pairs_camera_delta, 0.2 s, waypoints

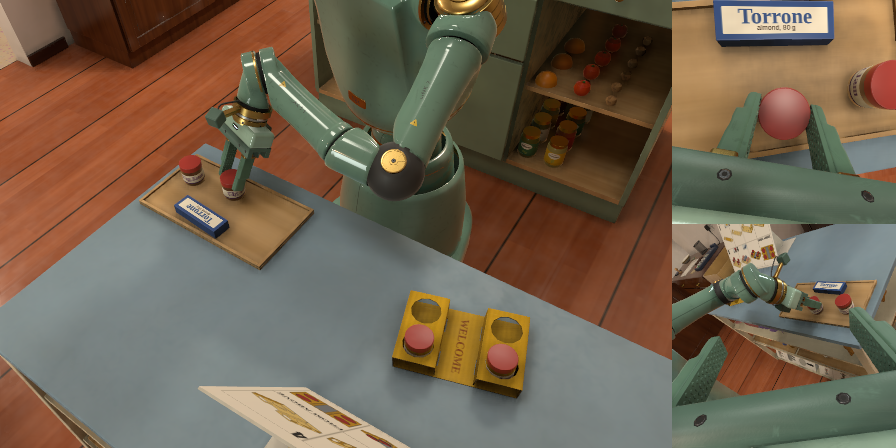R -271 -500 1111, 22 90 -37, -91 32 25, 110. L -195 -88 1089, -34 81 49, -59 -58 56, 41. Base. Camera 1568, -4 -67 -74

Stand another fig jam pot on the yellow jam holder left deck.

R: position x=+0 y=+0 z=+0 | L: position x=+0 y=-6 z=-8 rotation rx=+0.0 ry=+0.0 rz=+0.1 grip=-11 | base forward=+0 left=+0 turn_left=+0.0
